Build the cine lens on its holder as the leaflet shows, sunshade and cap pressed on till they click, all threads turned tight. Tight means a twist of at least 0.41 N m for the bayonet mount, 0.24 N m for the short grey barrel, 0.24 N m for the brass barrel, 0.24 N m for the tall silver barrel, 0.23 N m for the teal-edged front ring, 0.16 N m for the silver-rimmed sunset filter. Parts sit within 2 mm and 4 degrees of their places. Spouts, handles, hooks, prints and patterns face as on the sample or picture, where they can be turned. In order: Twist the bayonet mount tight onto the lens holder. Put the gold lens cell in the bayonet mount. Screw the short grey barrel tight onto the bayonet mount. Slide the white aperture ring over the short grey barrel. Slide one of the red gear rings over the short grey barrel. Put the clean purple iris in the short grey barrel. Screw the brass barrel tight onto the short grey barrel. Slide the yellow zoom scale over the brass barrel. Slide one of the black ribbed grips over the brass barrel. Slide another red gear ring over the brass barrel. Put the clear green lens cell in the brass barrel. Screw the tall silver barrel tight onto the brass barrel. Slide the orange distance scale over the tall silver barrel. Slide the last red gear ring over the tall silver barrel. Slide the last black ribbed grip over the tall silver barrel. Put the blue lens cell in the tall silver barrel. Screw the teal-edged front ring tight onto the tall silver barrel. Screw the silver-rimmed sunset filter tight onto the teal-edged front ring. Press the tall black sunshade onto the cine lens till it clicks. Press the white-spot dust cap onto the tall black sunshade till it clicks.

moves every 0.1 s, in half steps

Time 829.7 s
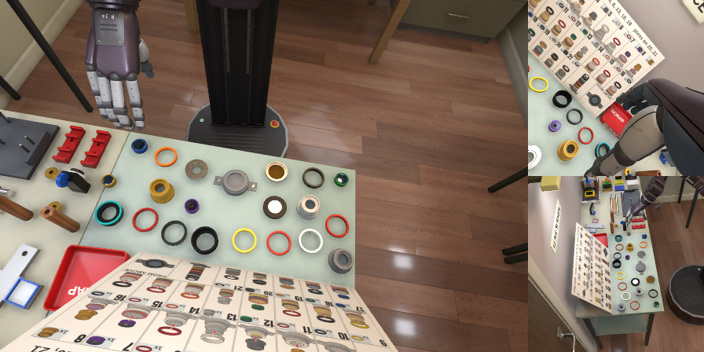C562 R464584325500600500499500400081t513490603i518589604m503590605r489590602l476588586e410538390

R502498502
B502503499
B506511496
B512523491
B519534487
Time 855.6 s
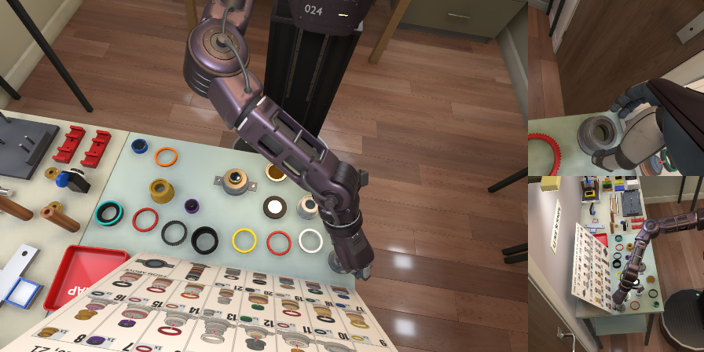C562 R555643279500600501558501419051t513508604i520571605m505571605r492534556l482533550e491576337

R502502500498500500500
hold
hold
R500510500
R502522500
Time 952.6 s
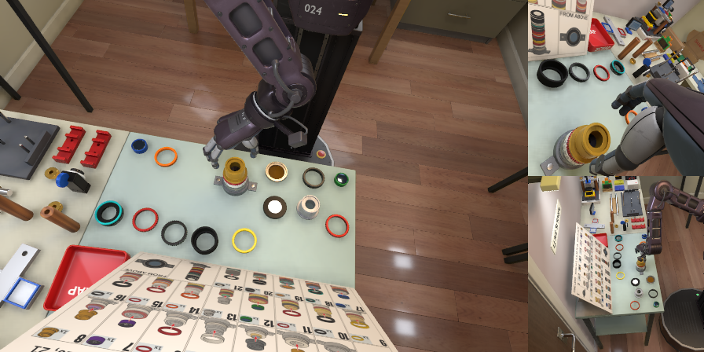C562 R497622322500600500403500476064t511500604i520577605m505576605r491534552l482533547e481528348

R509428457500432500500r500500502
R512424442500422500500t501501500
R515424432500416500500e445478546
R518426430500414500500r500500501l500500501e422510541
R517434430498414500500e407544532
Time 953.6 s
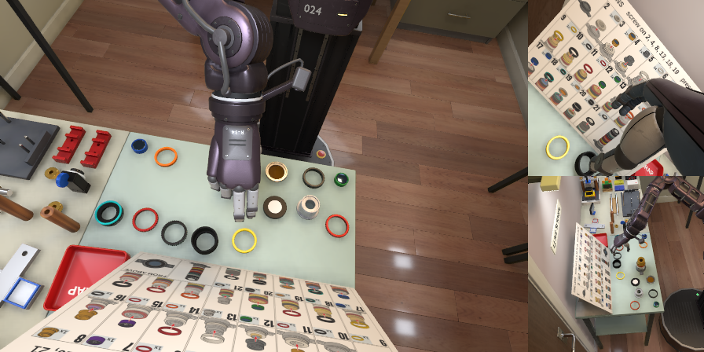C562 R503595292500600501508501400062t512502605i520577605m505576605r491534555l482533550e457531362

R507544469500422500500
R504572483498430498500e480564484
R504600496498448498500e486568481
R502618500498468500500e495570476
R502630504500486500500e499576476
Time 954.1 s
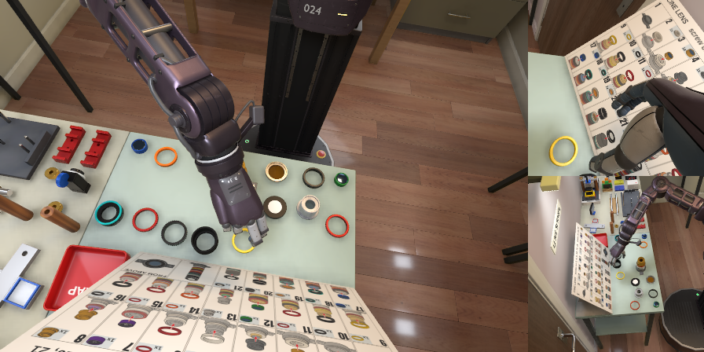C562 R503616288500600500550500413062t512502605i520577605m505576605r491534555l482533550e453545358

R502630502e502584478
R502630502e506588479
R502622502
R502598504
R502572504
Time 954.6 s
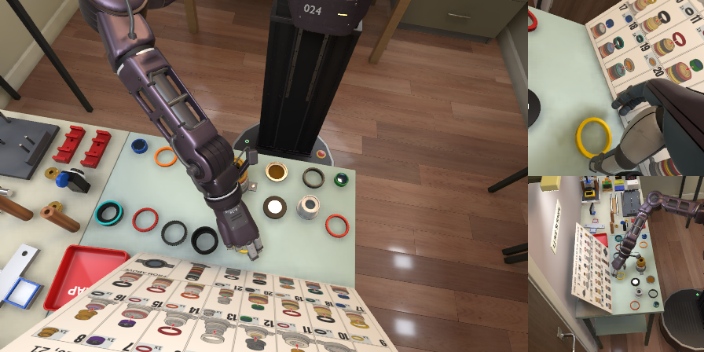C562 R503644289500600500551500414062t512502605i520577605m505576605r491534555l482533550e455565353

R502538502
R502514502
R502500500
hold
hold
R502506502
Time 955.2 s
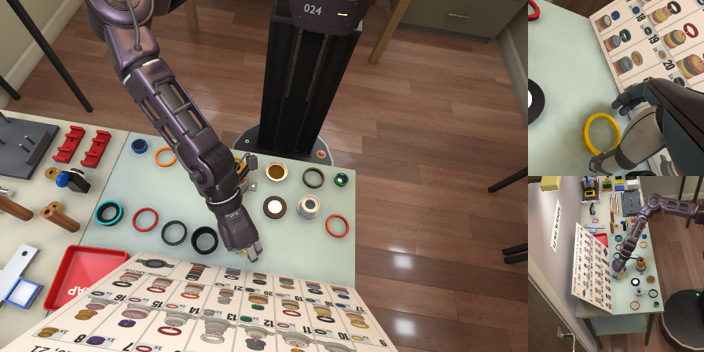C562 R504648289500600500551500414062t512502605i520577605m505576605r491534555l482533550e456568352

R502512502
R502516502
R502512502
hold
hold
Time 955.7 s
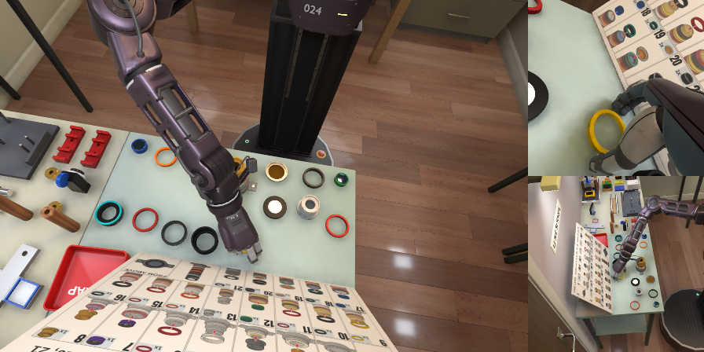C562 R504651289500600500551500414062t512502605i520577605m505576605r491534555l482533550e456570352

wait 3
R500500500t500504500i500495500m500495500
R500502500
Rt500504500i500495500m500495500
Rt500504500i500495500m500495500
Rt500504500i500495500m500495500
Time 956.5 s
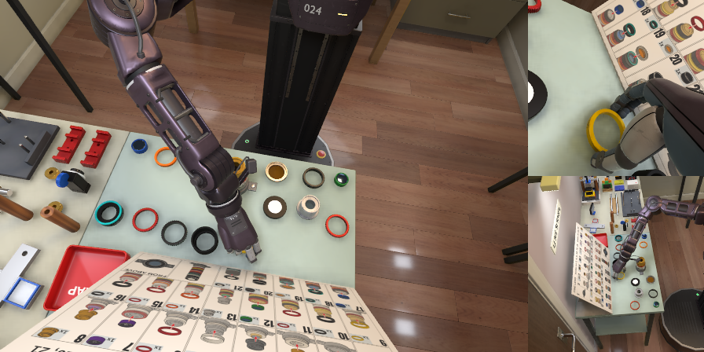C562 R503651288500600500551500414052t512506605i520571605m505571605r491534555l482533550e456571352

Rt500504500i500495500m500495500
Rt500499500i499500500m500495500
R502500502t501500500i500499500m501500500
Rt501507500i500497500m500498500
Rt501514499i500494499m500496499r500500498l500500498
Rt500517498i499492499m500494499
R502496502r500500498l501500498
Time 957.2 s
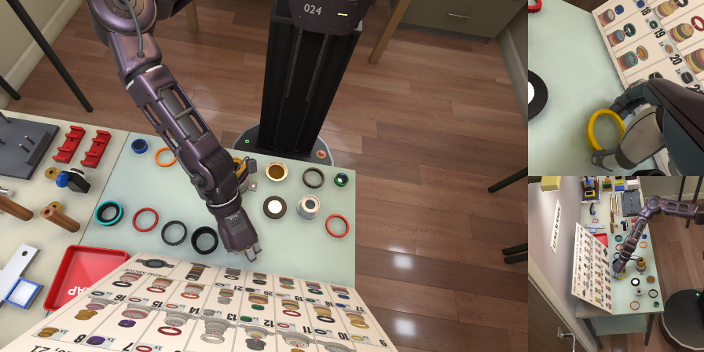C562 R503651289500600500551500414047t513508605i520568605m505568605r491534554l482533548e456571352

R502488502t500516498i499491499m500492498r500500498l501501498
R502472502r500500498
R502454502t501516499m500492499r500500498l500500498
R501436510e485454510
R499422524r500500498l500500498
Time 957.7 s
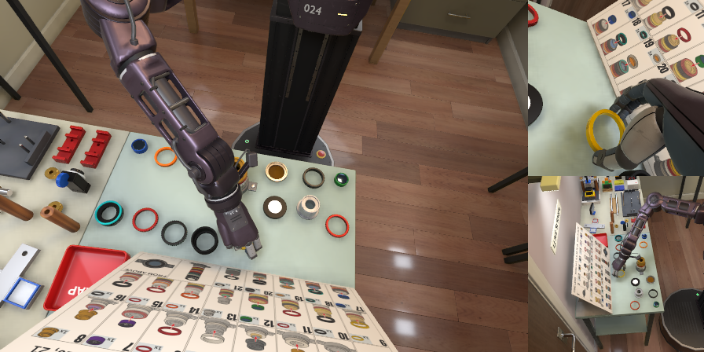C562 R503643289500600500551500414047t512508605i520568605m505567605r492534551l482533546e454566353

R495414547
R489418568
R487428586t502516498r500501498l500501499
R486444596e446472574
R487466600e452484574
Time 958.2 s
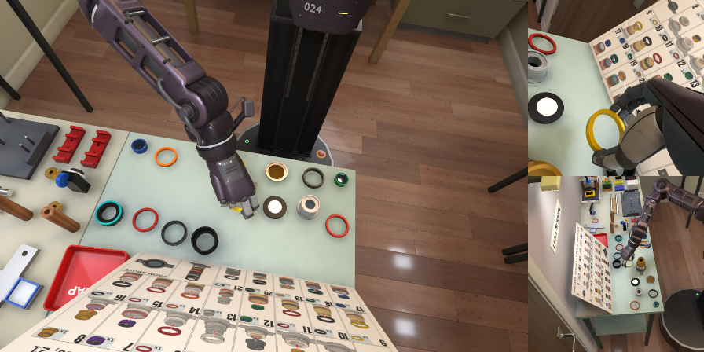C562 R500625305500600499550499414047t513508605i520568605m505567605r492535548l482534544e443555367

R486488596
R489504582
R493518561r500501499l500501499
R496520537
R500512516
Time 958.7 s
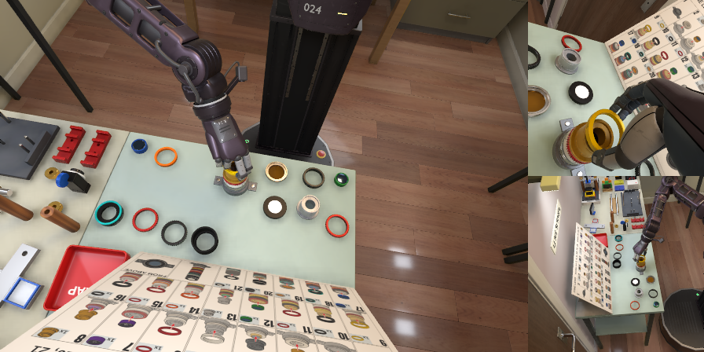C562 R498626322500600500551499414047t513508605i520568605m505567605r492535547l482535543e435558380

hold
hold
hold
R502502498
R502506498
R502510498
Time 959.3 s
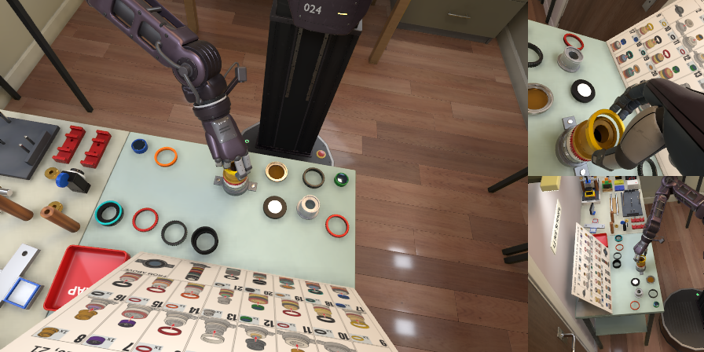C562 R497627322500600500551500414047t513508605i520568605m505567605r492536547l482535543e435558380

R502512500
R502518500
R502522500
R502526502
R502526502
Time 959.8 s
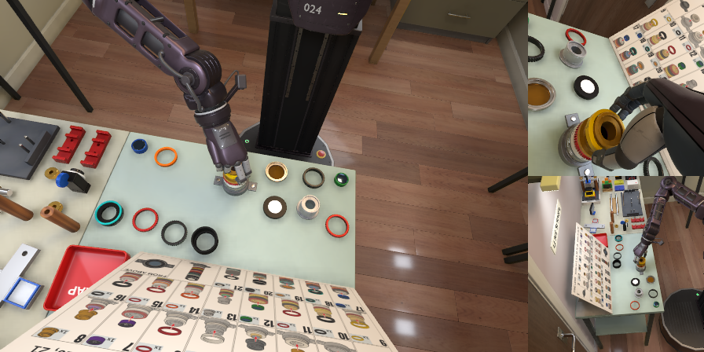C562 R497631322500600500551500414047t513508605i520568605m505567605r492536547l482535543e436561379

R502522502
R502516500
R502508500
hold
hold
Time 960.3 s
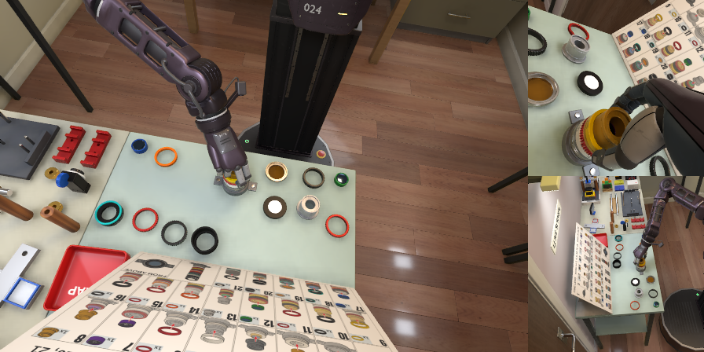C562 R497635322500600500551500414047t513508605i520568605m505567605r492536547l482535543e436563378

Rt500512499i499493500m500494499
R502498502t500504500i500498500m500498500
R502494502t500499500i500501500m500501500
R502492500t500497500i500503500m500503500
R502484500t500495500i500505500m500505500
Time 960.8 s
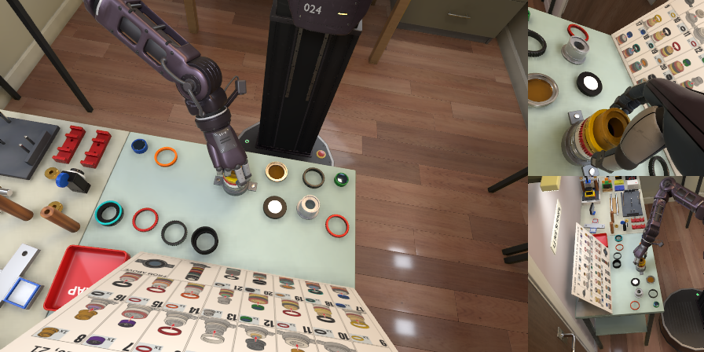C562 R497634322500600500551500414052t513506605i520570605m505570605r492536547l482535543e436563378

R502478502t500493500i500508500m500509500r500500501l500499503
R502466502t500496500i500506500m500507500r500498505e499474506
R502462502t500499500i500503500r500499504l501498505
R502472500m500501500l500500503
R502486500r500500502l500500502
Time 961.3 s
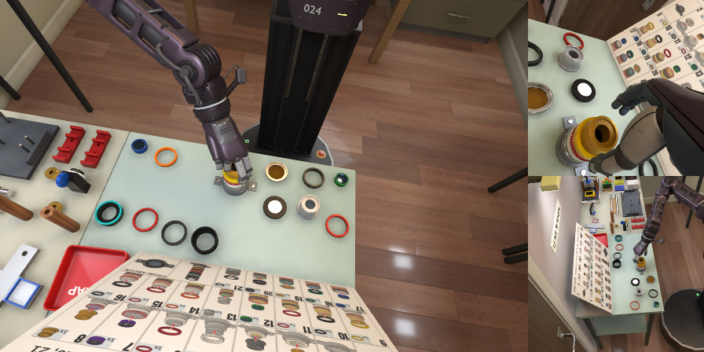C562 R497627322500600500551500414063t513501605i520577605m505577605r492534552l482534548e435558379

Rl500500501
Rr500500502l500500501
R502500502r500500502l500500501
R498496498t500511500i500488500m500488500r500500503l501499502
R489490491500498500500
R474488481t500510500i500489500m500488500e495502513
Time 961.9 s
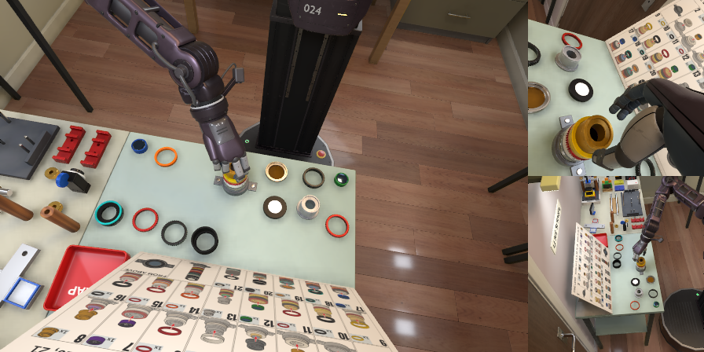C562 R496626321500600500551500414044t513510605i520567605m505567606r492534556l482533550e435557380

R458492468500496500500t500510500i500488500m500487500e494502515
R443500458500496500500t500510500i500489500m500488500e495502511
R432504447500496500500t500510500i500494500m500494500e497504506
R428516446500496502500t500501499i500498499m500498499e498516500
R426530446500494502500t500506498i499495499m500496498r500500499l500500499e503524490
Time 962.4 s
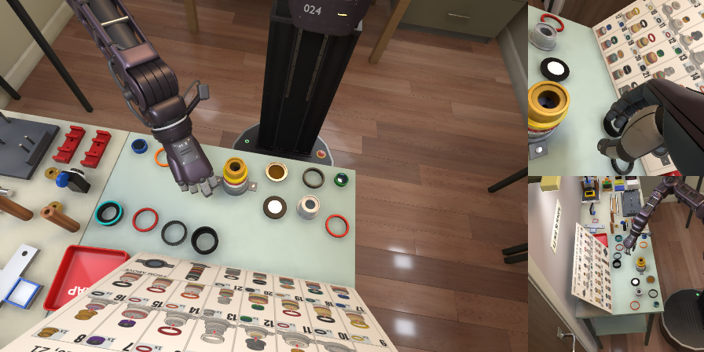C562 R481628310500600501554500416022t513521604i520556605m505555605r492534556l482533550e434559381

R430544449t500502500i500498500m500498500l500501500e508528479
R434554451498496500500t500508499i499497500m500496499l500500499e509536475
R441558456498496500500t501511498i499496499m500495499r500500497l500500498e513542472
R448562461498494500500t500501500i500499500m499500500r500500501l500499500
R461556472t500496501i501502501m500503501l500500501
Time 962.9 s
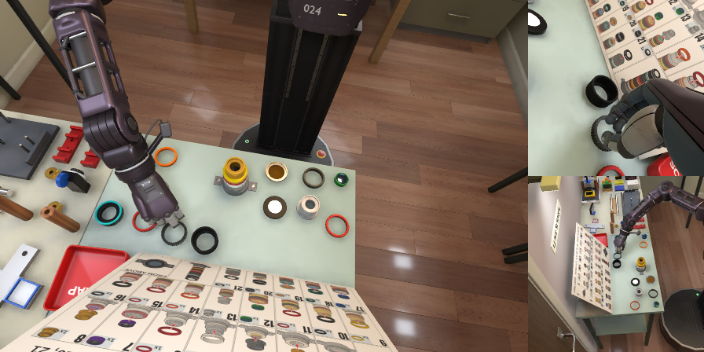C562 R467640300501600501557500418008t513530603i519551604m505550604r492534554l482533549e437568376

R476548481i501503501r500500502
R487530491498498502500
R498514498
hold
hold
hold
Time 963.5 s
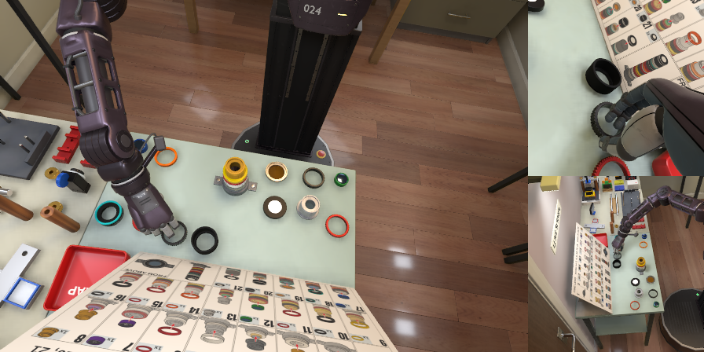C562 R463647297500600500558500419017t513524604i520554605m505554605r492534556l482533550e439573373

hold
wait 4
R502506502
R500514502
R502516502
R502512500
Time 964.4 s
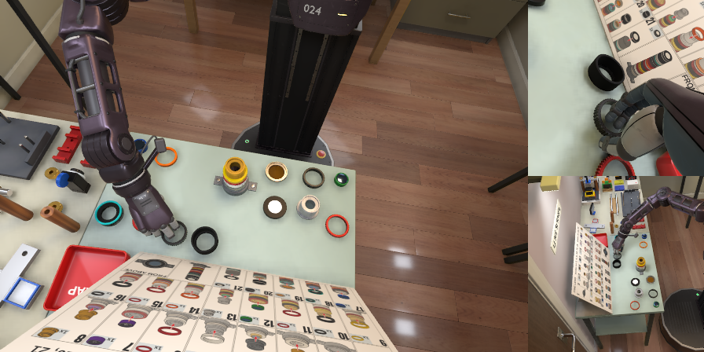C562 R463649297500600500558500419017t513524604i520554605m505554605r492534556l482533550e439575373

hold
R502502502
hold
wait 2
R502500500t500505500i500495500m500495500
hold
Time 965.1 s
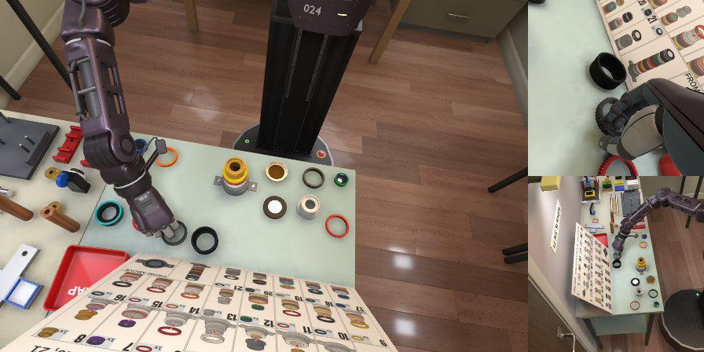C562 R463650297500600500558500419013t513526604i520552606m505552605r492534556l482533550e439575373

Ri500494500m500495500
Rt500504500i500494500m500495500
Rt500504500i500494500m500495500
Rt500504500i500494499m500495500
Rt500505500i500493499m500494500
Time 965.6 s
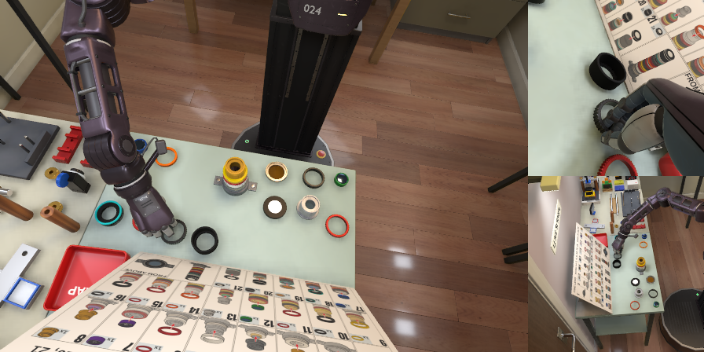C562 R463650297500600500558500419002t513530605i521544606m506545606r492534556l482533550e439575373

R502500502t500506499i499493498m500494499
Rt500502499m500493499
Rt500508498i498496499m499495498
Rt501514496i497495498m499494497r500500498l500500498
Rt501519494i497493497m499493495
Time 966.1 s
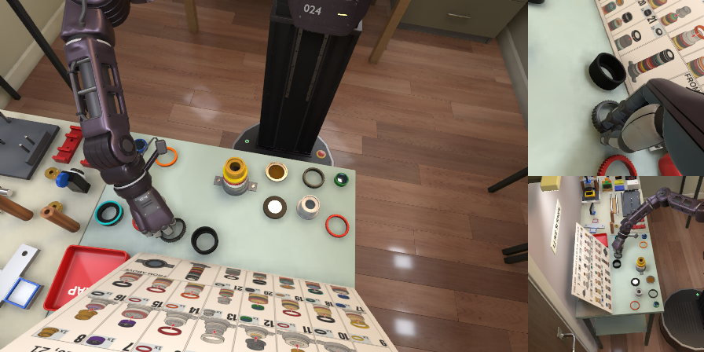C562 R463650297500600500558500419000t513530605i520543606m506543606r492534555l482533549e439575373

Rr500500497l501500498
R502494502l501500498
R502482504m498493496r500500498
R511466507r500500498l500500498
R520450514r500500498l500500498
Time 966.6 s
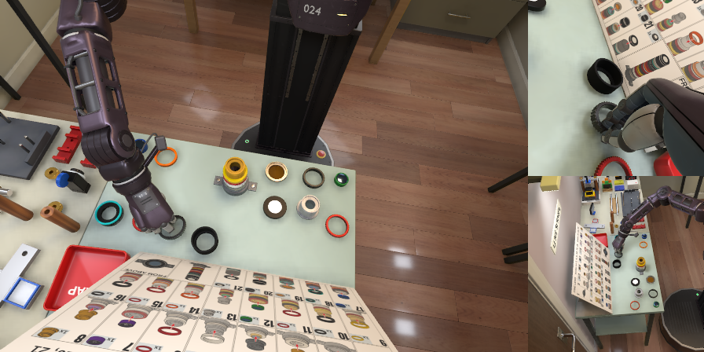C562 R464646298500600500558500419000t513531605i521543606m507543606r492534551l483533546e439574374

R539434526504500502500m498492496r500500498e487446513
R556420536506500503500r500500498l500500498
R571416545509500507500r499500498l500501498
R578422550511500509500r499501498
R582430553515500510500
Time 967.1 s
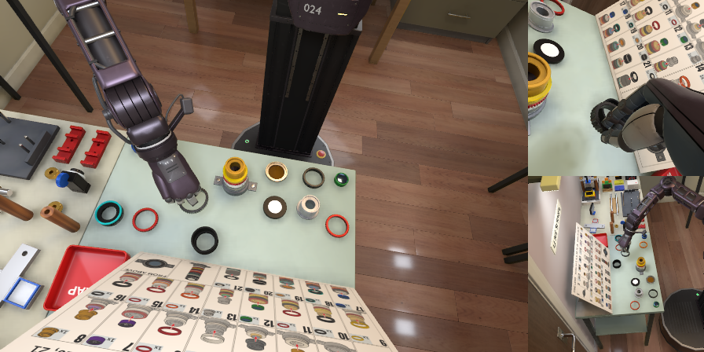C562 R478628307495600506558508419000t513531605i521543606m506543606r491534548l482534544e436559377

R586438555517500510500r500501499l500501499
R588456555519500510500r500501499e521450476
R586474553517500512500e528458465
R569490545515500510500r500501499
R552498531513500507500
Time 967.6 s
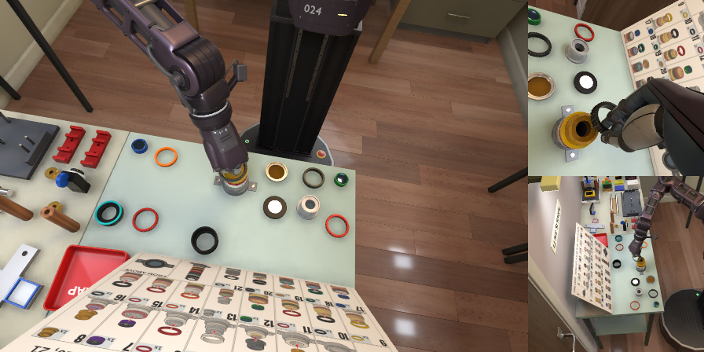C562 R496620320486597519557523421000t513531605i521543606m506543606r492536547l482535543e441549371

R528502517508500503500
hold
hold
R502500502
hold
R502504502
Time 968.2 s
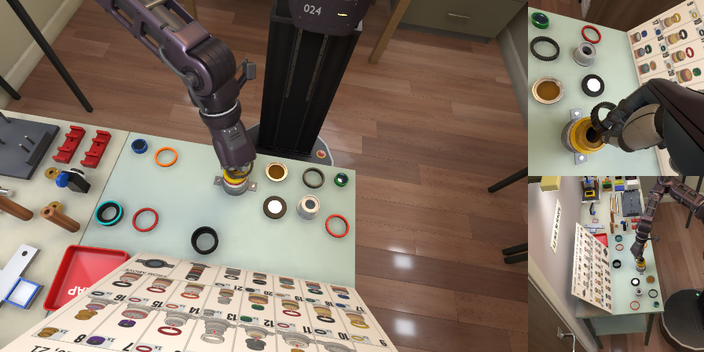C562 R498621321485597521557526422000t513531605i521543606m506543606r492536547l482535543e443548369

R502514500
R500522502
R498522504
R495516511
R494510515
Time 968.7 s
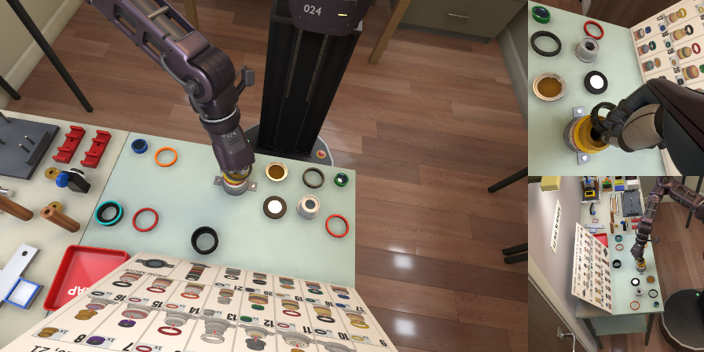C562 R498625322485597521557526422000t513531605i521543606m506543606r492536547l482535543e442550369

R490506519
R490504519
R488504519496500498500e479520528
R490502517489500493500e474528539
R490504515483502488500
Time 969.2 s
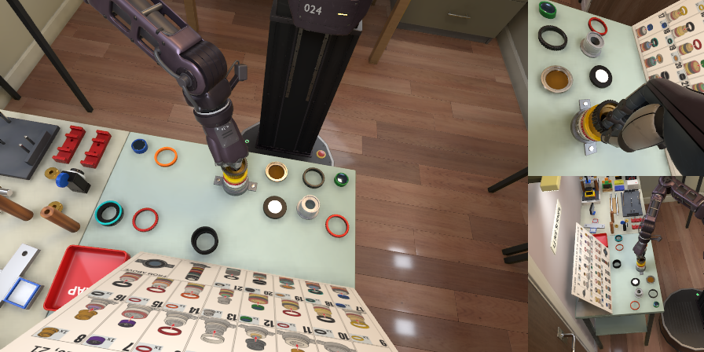C562 R495626326487597518557523421000t513531605i521543606m506544606r492536547l482535543e438554375

R493504513480500486500
R497504510483500488500
hold
hold
hold
R502500500
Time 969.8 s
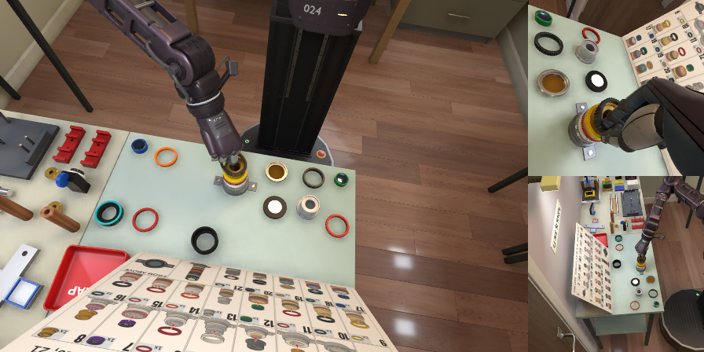C562 R494627327495600508558509419000t513531605i521543606m506544606r492536547l482535543e434558382

hold
R500500502498500498500t501513496i498494498m499494497
R500500504496500496500t500501498i500504500m499505499r500500503l500500501
R499500506494500497500t499489499i501515500m499516499r500498507l500499504
R499496506494500497500t499484499i500518500m499518499l501498507
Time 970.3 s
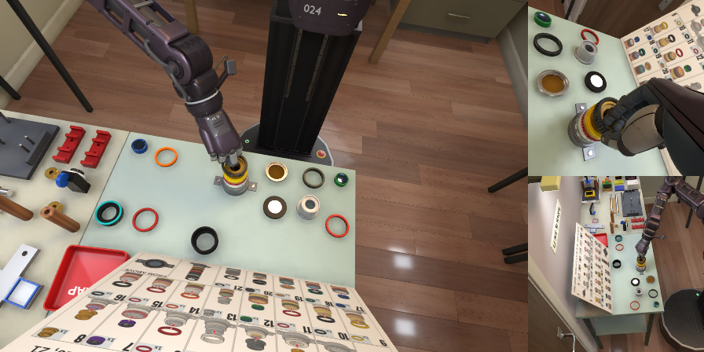C562 R493627327497600505558506419013t513527604i521552606m506553605r492534551l482534545e433559384

R500492504494500497500t500484500i500517499m499515499r500499503
R502486502493500495500t500491500i499508499m500507500r500500502
R502480502t500497500r500500502l500500501
R502476502496500496500
R502480502
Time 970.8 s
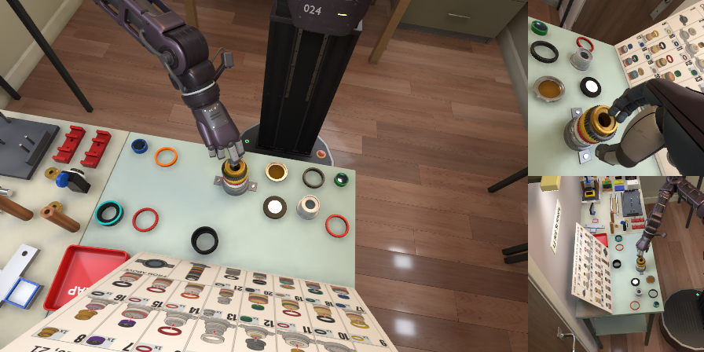C562 R493623328500600500558500419036t513515604i520563605m505564605r492534555l482533550e432559388

hold
R502496500
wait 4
R502502500
hold
hold
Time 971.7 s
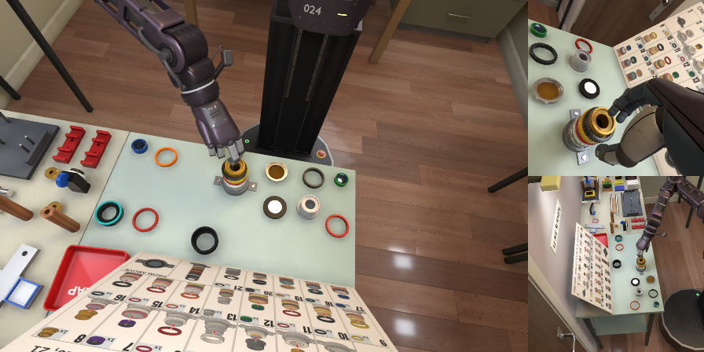C562 R493623328500600500558500419036t512515604i520563605m505564605r492534555l482533550e432559388

hold
R485496490t500494500i500506500m500506500
R463494476t500487500i500513500m500513500
R433496455
R411502441
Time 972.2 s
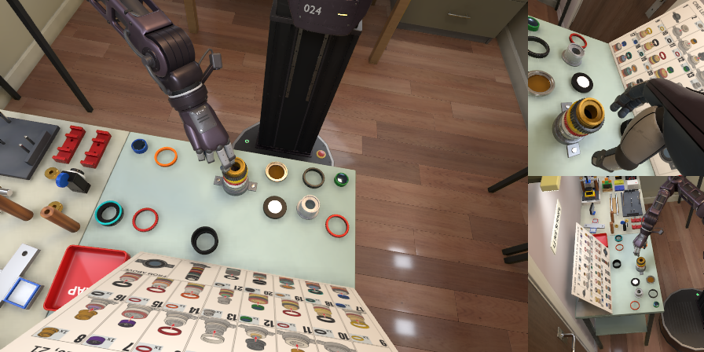C562 R487622323500600500558500419057t512505604i520574605m506574605r492534555l482533550e431558390

R400516434
R398532433
R400550434
R405566438
R413578443
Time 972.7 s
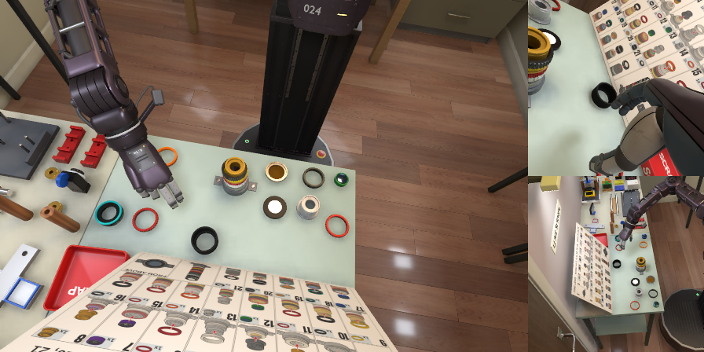C562 R462631307501600501558500419062t512502604i520576605m506576605r492534555l482533550e433563385

R422584450
R444578466e522552461
R468562479e519540472
R487536491e512522481
R498514498
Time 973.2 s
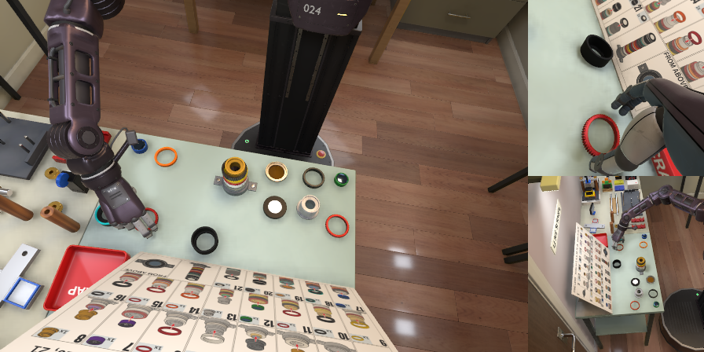C562 R450647299500600501558500419062t512502604i520576605m506576605r492534555l482533550e437574376

hold
hold
hold
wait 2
R502496502
hold
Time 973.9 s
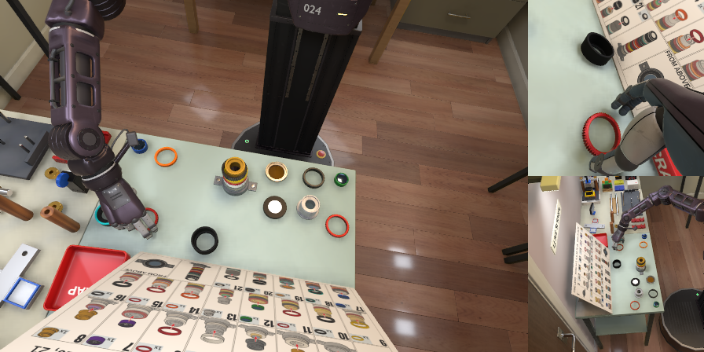C562 R450648299500600500558500419062t512502604i520576605m506576605r492534555l482533550e437574376

hold
hold
R502506502
R502512502
R502514502
R502512500
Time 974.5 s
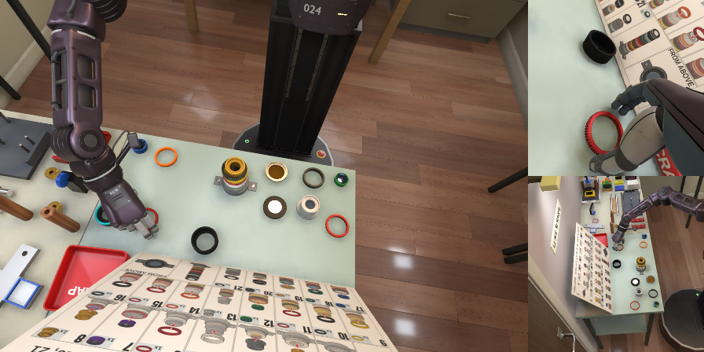C562 R450649299500600500558500419062t512502604i520576605m506576605r492534555l482533550e438575376

hold
hold
hold
R502500502t500506500i500494500m500495500
hold
Rt500506500i500495500m500495500
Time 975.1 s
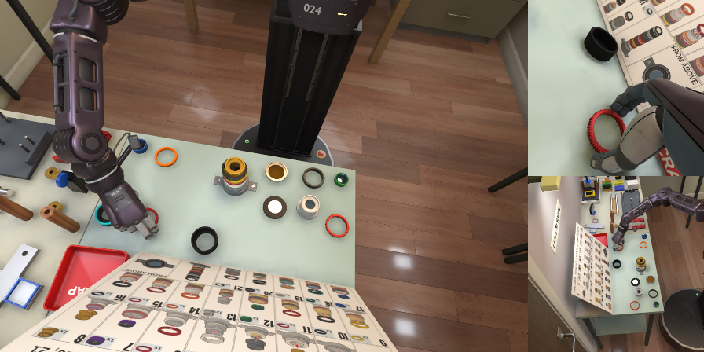C562 R450651299500600500558500419054t513506604i520572605m505573605r492534555l482533550e438576375

Rt500505500i500495500m500495500
Rt500505500i500495500m500495500
Rt500499500i499500500m500495500
Rt500505500i499498500m500499500
Rt501512499i499496500m500497499r500500498l500500499
Rt501518499i500493500m500495499l500500498
